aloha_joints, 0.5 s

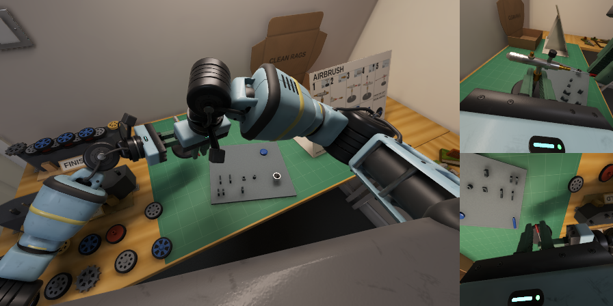R joints 96 16 -67 105 -113 98 59, 475 6 993, 20 20 -96, -39 92 11, 15. L joints 56 28 -35 99 -93 42 -51, 573 48 970, 41 -89 -21, -91 -38 -14, 13. Torso joints 438. Base. Head -11 50. Camera 172 -15 1344, 62 -13 -77, -20 -98 0
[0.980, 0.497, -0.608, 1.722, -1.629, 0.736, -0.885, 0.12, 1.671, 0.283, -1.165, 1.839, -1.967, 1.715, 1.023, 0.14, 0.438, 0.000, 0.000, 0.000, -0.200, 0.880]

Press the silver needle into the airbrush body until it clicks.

[0.979, 0.498, -0.606, 1.726, -1.627, 0.733, -0.886, 0.00, 1.673, 0.280, -1.169, 1.840, -1.965, 1.722, 1.026, 0.03, 0.438, 0.000, 0.000, 0.000, -0.199, 0.879]
